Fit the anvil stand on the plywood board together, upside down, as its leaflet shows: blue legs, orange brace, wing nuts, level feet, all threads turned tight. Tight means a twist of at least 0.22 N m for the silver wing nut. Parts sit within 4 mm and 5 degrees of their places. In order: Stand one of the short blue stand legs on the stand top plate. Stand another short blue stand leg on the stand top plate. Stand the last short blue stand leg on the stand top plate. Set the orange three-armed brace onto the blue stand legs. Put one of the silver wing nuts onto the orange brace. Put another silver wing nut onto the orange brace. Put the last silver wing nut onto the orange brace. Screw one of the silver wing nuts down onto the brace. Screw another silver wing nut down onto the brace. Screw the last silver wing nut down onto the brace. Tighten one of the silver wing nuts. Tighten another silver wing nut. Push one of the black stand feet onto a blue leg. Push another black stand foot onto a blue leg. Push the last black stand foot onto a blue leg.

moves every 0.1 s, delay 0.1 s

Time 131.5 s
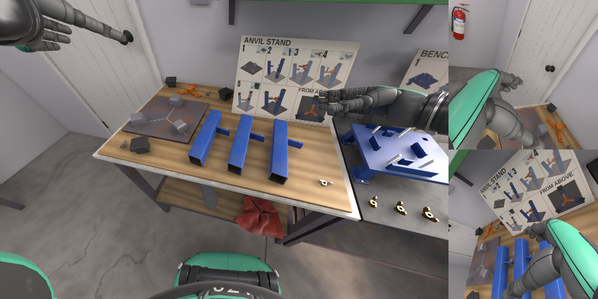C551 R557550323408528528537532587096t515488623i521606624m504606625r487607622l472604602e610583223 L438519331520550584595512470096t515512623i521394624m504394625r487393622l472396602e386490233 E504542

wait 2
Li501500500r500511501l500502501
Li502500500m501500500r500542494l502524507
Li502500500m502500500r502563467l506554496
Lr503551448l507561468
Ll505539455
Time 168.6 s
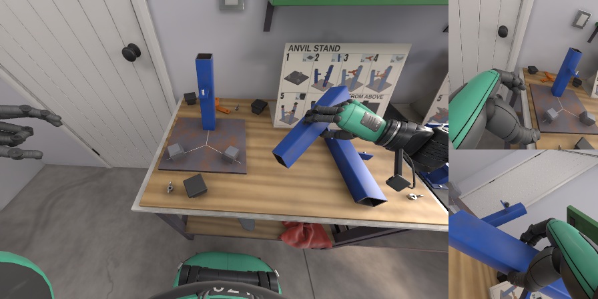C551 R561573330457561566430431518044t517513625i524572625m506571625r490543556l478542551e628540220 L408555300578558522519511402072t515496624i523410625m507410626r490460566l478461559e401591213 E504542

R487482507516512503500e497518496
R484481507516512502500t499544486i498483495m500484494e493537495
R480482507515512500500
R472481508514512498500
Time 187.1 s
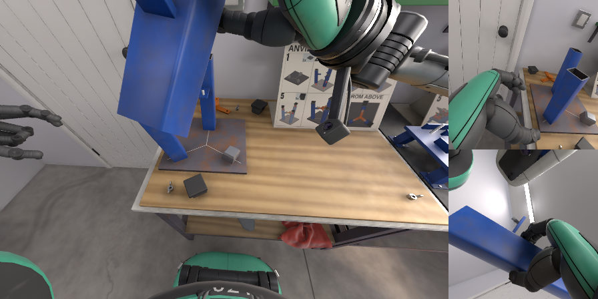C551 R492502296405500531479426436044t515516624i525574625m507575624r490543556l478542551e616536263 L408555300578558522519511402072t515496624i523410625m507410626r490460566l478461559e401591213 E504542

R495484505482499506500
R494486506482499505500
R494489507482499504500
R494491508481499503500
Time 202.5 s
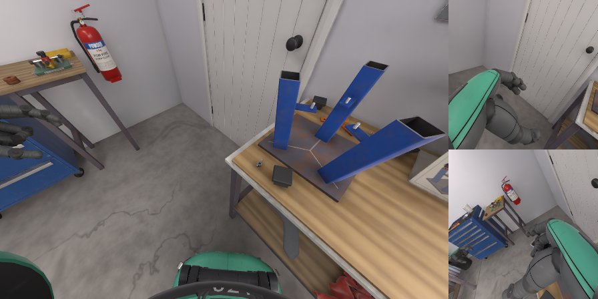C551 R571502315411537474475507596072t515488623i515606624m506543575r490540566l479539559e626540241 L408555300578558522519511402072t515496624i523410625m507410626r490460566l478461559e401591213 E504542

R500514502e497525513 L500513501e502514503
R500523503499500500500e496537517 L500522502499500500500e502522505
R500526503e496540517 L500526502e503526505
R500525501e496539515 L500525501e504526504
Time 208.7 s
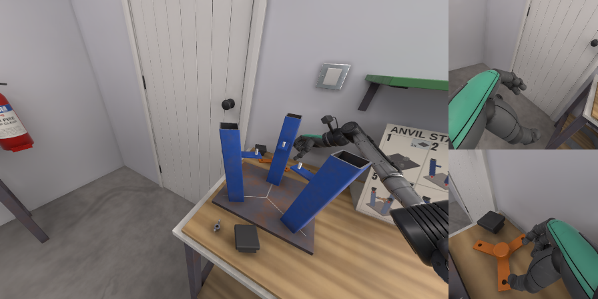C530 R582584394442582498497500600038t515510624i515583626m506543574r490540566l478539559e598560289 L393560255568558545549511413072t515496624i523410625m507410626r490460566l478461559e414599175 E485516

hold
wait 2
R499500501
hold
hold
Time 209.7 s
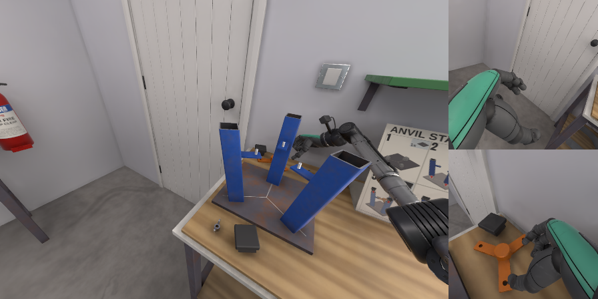C530 R578584397438578499499500600038t515510624i515583626m506543574r490540566l478539559e595561291 L393560255568558545549511413072t515496624i523410625m507410626r490460566l478461559e414599175 E485516

R481502513500503508500
R488500508500502505500
hold
hold
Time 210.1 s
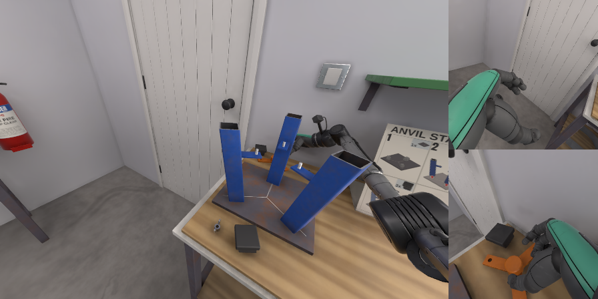C530 R572584400432573501501500600038t515510624i515583626m506543574r490540566l478539559e591561294 L393560255568558545549511413072t515496624i523410625m507410626r490460566l478461559e414599175 E485516

hold
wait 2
R498504500t500503500i500497500
R496509500t500508500i500493500m500500498r500500498l501500498
R493515500t500503500i500498500m500500499r499500500l501500500
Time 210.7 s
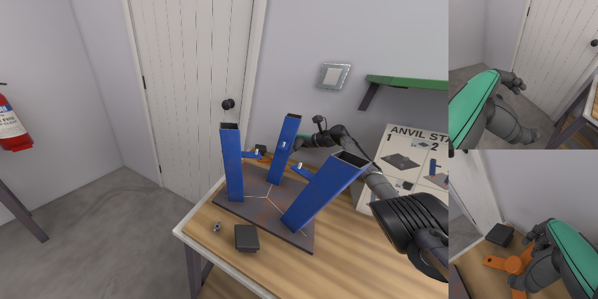C530 R572586400432573501501500600036t515511624i515582626m506543574r490540566l478539559e591562294 L393560255568558545549511413072t515496624i523410625m507410626r490460566l478461559e414599175 E485516

R490518500t500508499i500493499m500500498r500500498l500500499e501508496
R490519499t500498500i500502500m500500501r500500501l500500501
R492515499t500498500i500502500
R494510500
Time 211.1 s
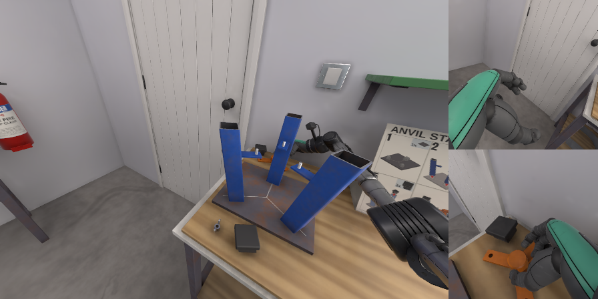C530 R568593400432573501501500600029t515516624i515578625m506543573r490540565l479539559e591565292 L393560255568558545549511413072t515496624i523410625m507410626r490460566l478461559e414599175 E485516

R496506500
R498503500
hold
hold
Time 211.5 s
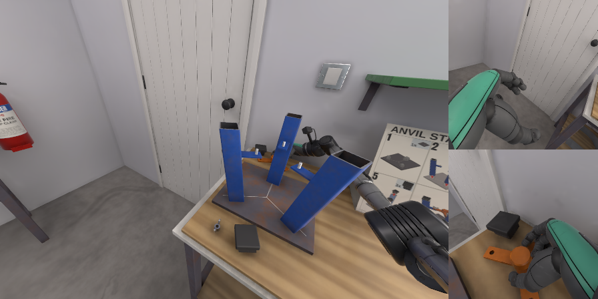C530 R567596400432573501501500600033t515514624i515580626m506543574r490540566l479539559e590566292 L393560255568558545549511413072t515496624i523410625m507410626r490460566l478461559e414599175 E485516

Rt500506500i500494500
Rt500512500i500489500
Rt500512500i500488500
Rt499500500i500498500
Rt500508498i501489497m500500499r500500499l500500499
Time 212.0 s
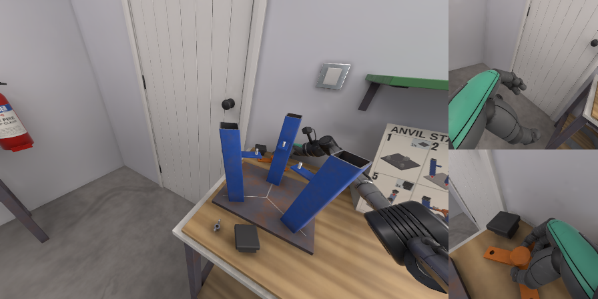C530 R567596400432573501501500600020t515523624i515572626m506543574r490540566l479539559e590566292 L393560255568558545549511413072t515496624i523410625m507410626r490460566l478461559e414599175 E485516

Rt502523493i503475492m500500497r500500497l500500498
Rt504536486i506463484l501500497
Rm500500497r500500497
R501497499t504537485i506463484m500500497r500500497l501501498
R501493500i507463484m500500497l501501498
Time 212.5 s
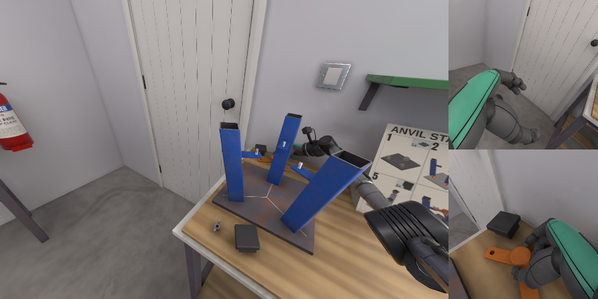C530 R566596400432573501501500600017t514525624i514570625m506544570r490540562l479539556e590566292 L393560255568558545549511413072t515496624i523410625m507410626r490460566l478461559e414599175 E485516

R500485500m500500497r500500497l500500498
R499473500501500501500m500500497l500500498
R496464501503500500500t506535486i506464485m500500497r500501497l500500498
R493456503506500500500
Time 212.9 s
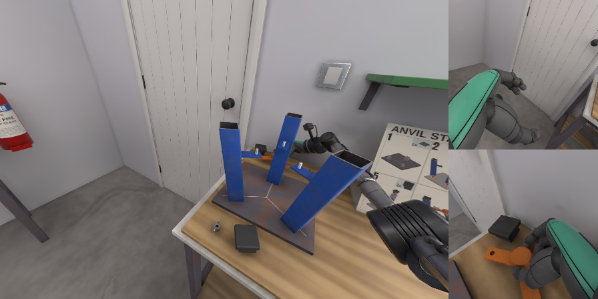C530 R566589400432573501501500600017t513525624i515570625m506544566r490540559l479540554e592564292 L393560255568558545549511413072t515496624i523410625m507410626r490460566l478461559e413598174 E485516

R489451505508499499500t506533487i506466486m500500497r500501498l500501498
R484447507511499499500t506533488i505467487m500501498
R481446507512499500500t506532488r499501499
R481446504513499500500m500501499l500501499
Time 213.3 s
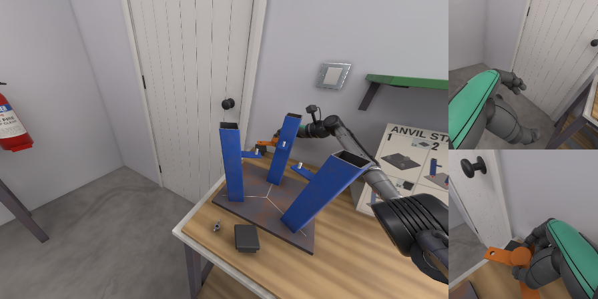C530 R561568403433573510500486599018t514524624i517570625m506544563r490541557l478541552e591560293 L393560255568558545549511413072t515496624i523410625m507410626r490460566l478461559e413599174 E485516

R482445501513499500500t506533487i503466486r500501499e501489502
R483445498512499500500t506535486i502465485r500502499e501488502
R483444495512499500500e500489503
R483446493512498501500e500491503
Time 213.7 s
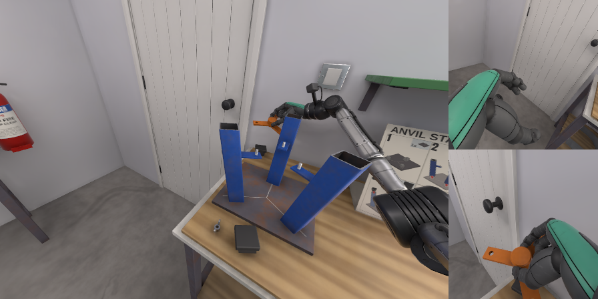C530 R554549405432571521499471596018t514524624i516570625m506545563r490542556l478542551e592557294 L393560256568558545549511413072t515496624i523410625m507410626r490460566l478461559e414599174 E485516

R484445489511498501500t506534487i504466486
R484446485511498501500
R485446481510498501500
R486448478510498501500t505533488i505468488
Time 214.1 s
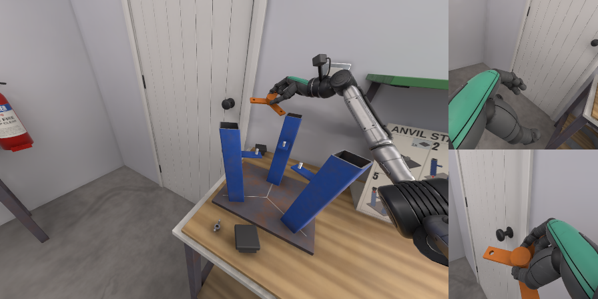C530 R546525400431566531497455589018t515524624i515569625m506545563r490543556l478542551e592552295 L393560255568558545549511413072t515496624i523410625m507410626r490460566l478461559e414599174 E485516

R487449475509498502500
R487453471508498502500t504532489i504470489
R488456467507498502500
R489459462506497501500
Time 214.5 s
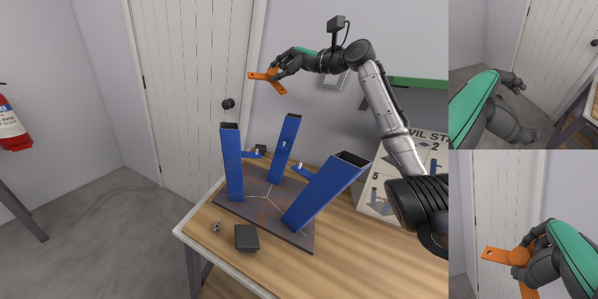C530 R540502389429559538496443582019t516523624i514569625m506545563r490543556l478542551e594548294 L393560255568558545549511413072t515496624i523410625m507410626r490460566l478461559e414599174 E485516

R489466457503496501500t503531489i505472490e511493493
R491475452501496501500t503530490i505473491e516496489
R494488451497496500500t502529490i504474491e518498487
R497503451492497499500
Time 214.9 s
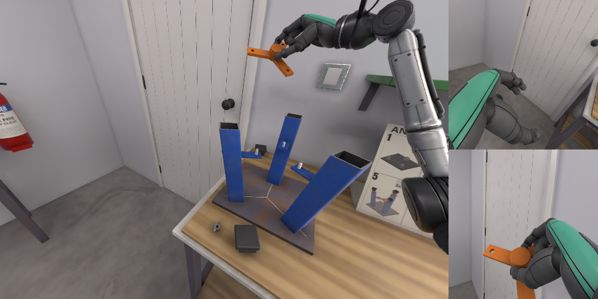C530 R535490370426557537493439579019t517523624i515569625m506545563r490543556l478542551e600547291 L393560255568558545549511413072t515496624i523410625m507410626r490460566l478461559e414599174 E485516

R500518456488498498500
R503531462485499497500t502528491i505475491
R506540469483500497500t501528491
R509546475482501497500
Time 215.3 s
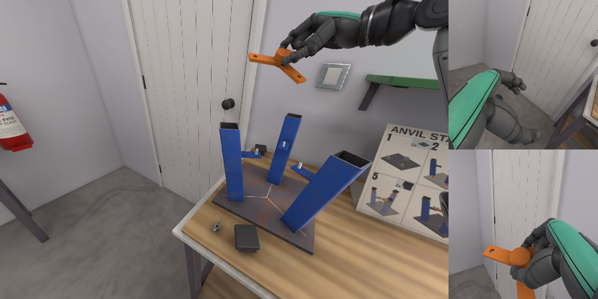C530 R535497353427563526490452587019t517523624i514569625m506545563r490543556l478542551e608548284 L393560255568558545549511413072t515496624i523410625m507410626r490460566l478461559e414599174 E485516

R511550481481502497500t502530490i503473490
R512552486480503498500t504531489i503471489e525493463
R512548490482503499500t505532489e523486462
R510539492487503499500t505531489e514490473
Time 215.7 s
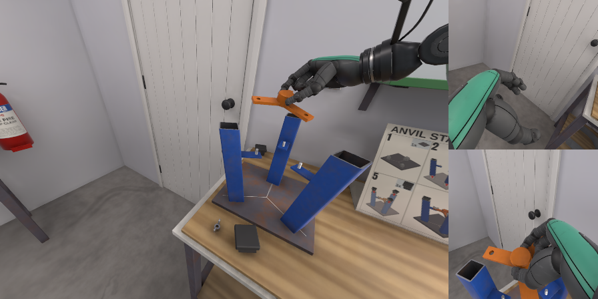C530 R540522343431571509493481598019t514523624i517569625m506545563r490543556l478542551e621546265 L393560255568558545549511413072t515496624i523410625m507410626r490460566l478461559e414599174 E485516

R508533494489503499500t505532489e505508488
R508532496490503499500t506533487i501469487e499524497
R508531498492503499500t507534487i501468487
R506526498495502499500t508534487
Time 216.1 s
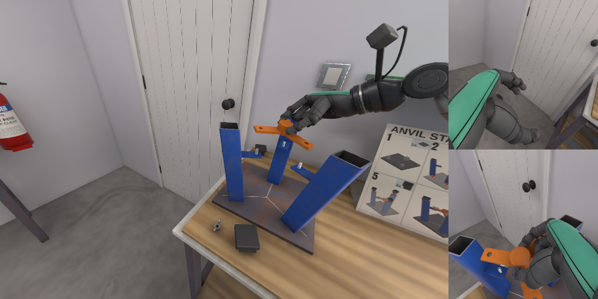C530 R543537341431573500497497600018t513524624i519569626m506545563r490543556l478542551e622554262 L393560255568558545549511413072t515496624i523410625m507410626r490460566l478461559e414599174 E485516

R503516498
R501507498t507533488
R500501499500500500500t506532488i504470488
Rt505531489i504471489
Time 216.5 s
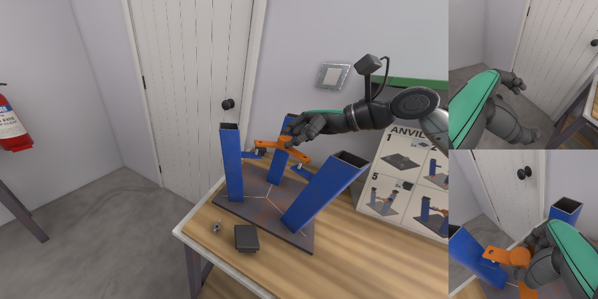C530 R544544341432573499498500600018t516524624i516569625m506545563r490543556l478542551e620559262 L393560255568558545549511413072t515496624i523410625m507410626r490460566l478461559e414599175 E485516

Rt504530490i504472490
R500498499i505473490
Rt503529490
Rt503528491i505474491
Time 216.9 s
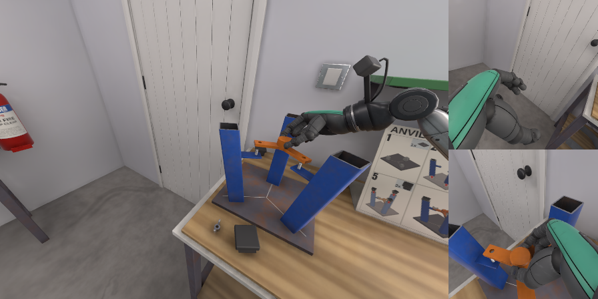C530 R544544341432573499498500600019t517523624i515569625m506545563r490543556l478542551e620559262 L393560256568558545549511413072t515496624i523410625m507410626r490460566l478461559e414599175 E485516

R500498498
Rt503530490i503472490
Rt504531489i503471489
hold
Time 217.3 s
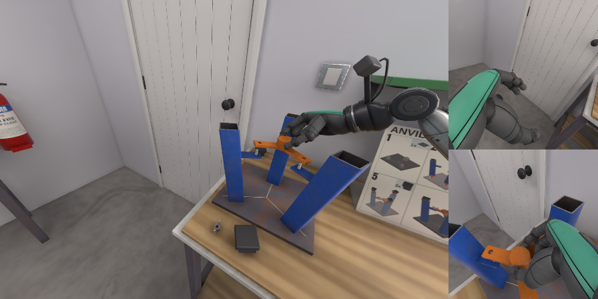C530 R544544341432573499498500600019t516523624i515569625m506545563r490543556l478542551e620559262 L393560256568558545549511413072t515496624i523410625m507410626r490460566l478461559e414599175 E485516

hold
R498498499500499498500
R496499499500498497500t505533488i502469488
R496500499501498498500i502468487
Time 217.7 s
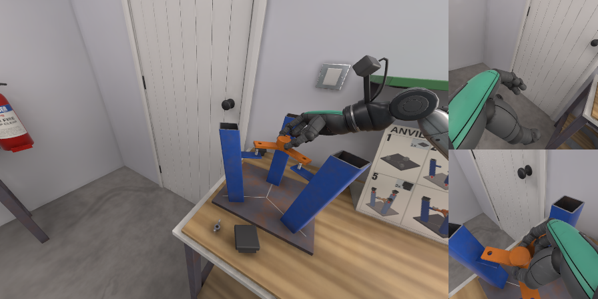C530 R543544341433574498497500600018t515524624i518569626m506545563r490543556l478542551e621557262 L393560255568558545549511413072t515496624i523410625m507410626r490460566l478461559e414599175 E485516

R498500499501499499500
R499500499500499499500t504532489i505470489
R500500499t504531490i505472490
R500500499t504530490i505473490
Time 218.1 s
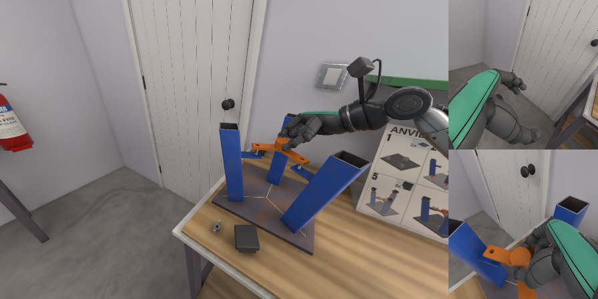C530 R542545341435576497495500600019t516524624i514569625m506545563r490543556l478542551e621556262 L393560255568558545549511413072t515496624i523410625m507410626r490460566l478461559e414599175 E485516

R500500499t504529491i505473491
R500502499t503528491
R501504499i504474491
R501506499
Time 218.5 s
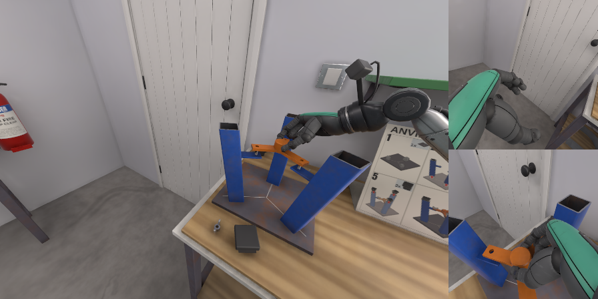C530 R542547340435576497495500600019t516523624i515569625m506545563r490543556l478542551e621558262 L393560256568558545549511413072t515496624i523410625m507410626r490460566l478461559e414599175 E485516

R500508499
R500507499
R500504499
hold
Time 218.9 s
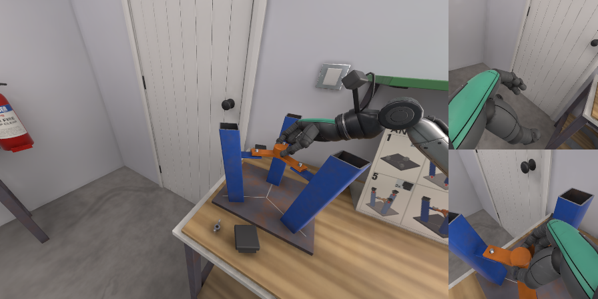C530 R542550340434575497495500600019t515524624i514569625m506545563r490543556l478542551e620561261 L393560255568558545549511413072t515496624i523410625m507410626r490460566l478461559e414599175 E485516

hold
R500500500
hold
R500498500
hold
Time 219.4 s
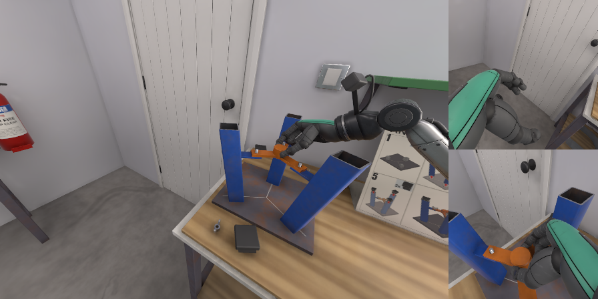C530 R542550341435576497495500600019t516524624i514569625m506545563r490543556l478542551e620561261 L393560256568558545549511413072t515496624i523410625m507410626r490460566l478461559e414599175 E485516

hold
hold
Rt503529490
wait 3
Rt502527491
R500500499t501513497i502487497
Rt501500500i500501500
Rt500499500
R500499500t500498500i500501500
